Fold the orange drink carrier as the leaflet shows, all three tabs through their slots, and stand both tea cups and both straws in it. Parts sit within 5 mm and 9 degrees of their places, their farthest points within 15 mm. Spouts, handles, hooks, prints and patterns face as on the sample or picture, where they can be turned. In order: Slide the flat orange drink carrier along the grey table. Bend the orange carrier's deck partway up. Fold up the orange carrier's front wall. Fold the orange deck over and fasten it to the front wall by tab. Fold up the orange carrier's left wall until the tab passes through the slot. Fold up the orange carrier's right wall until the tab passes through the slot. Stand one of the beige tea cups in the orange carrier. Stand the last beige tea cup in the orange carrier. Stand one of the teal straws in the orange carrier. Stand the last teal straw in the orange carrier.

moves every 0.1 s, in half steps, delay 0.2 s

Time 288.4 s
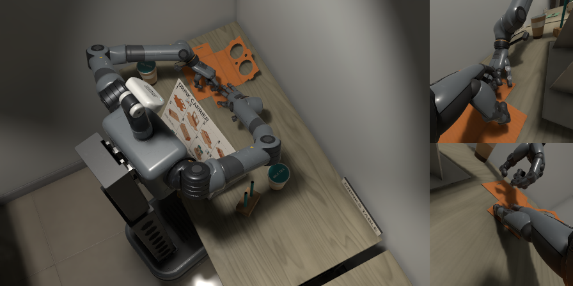C566 R501959499493599508443489581046t569589586i534646593m506657597r478648593e536866402 L477938511503593464402510518024t517481608i527425609m506456575r487460567e370873507

Rt504495502 L540502527
L542510525
Rt505495502 L539514522
L524510515
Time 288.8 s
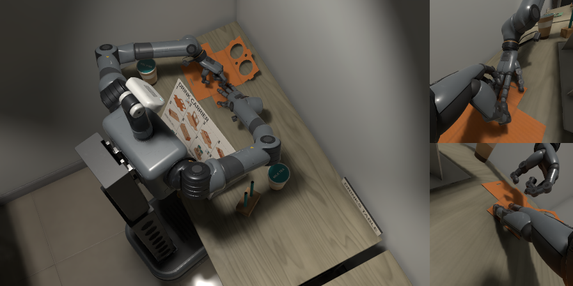C566 R501959499492599508443489581046t569588586i534646593m506657597r478648593e536867402 L486937516503593464402510518025t517482608i527425609m506456575r487460567e378876510

R501518496 L509496508
R501518496t505494503 L496476499
Rt506494503 L487458494
Rt506493503m500495506 L487458494
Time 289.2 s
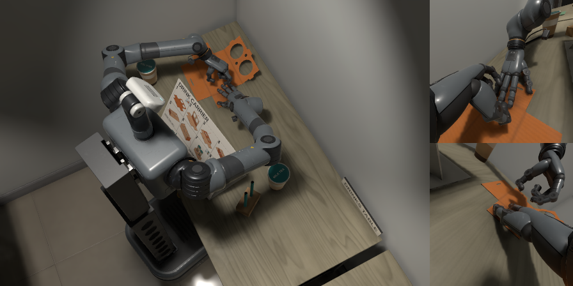C566 R501960499492599508443489581046t569589585i534646593m506657597r478648593e536866402 L490937519503593464402510518025t517482608i527425609m506456575r487460567e384879511

L490470497
Rt507492503 L496484499
hold
L500502500
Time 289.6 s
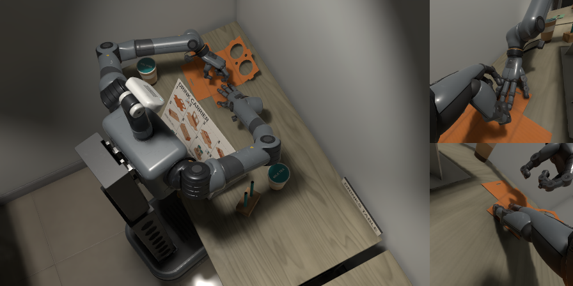C566 R501959499493599508443489581047t569588586i534646593m506657597r478648593e536866403 L487929517503593465402510518025t517482608i527425609m506456575r487460567e380874511

hold
Rt507493503
hold
R508520494t508492503 L495498509501500498500t500495500i500505500
R522520493 L486492522504500498500t500495499i500505499m500500499r500500499
R536520489t508491503 L473486538510498498500t500498500i500502500m500501500r500500499
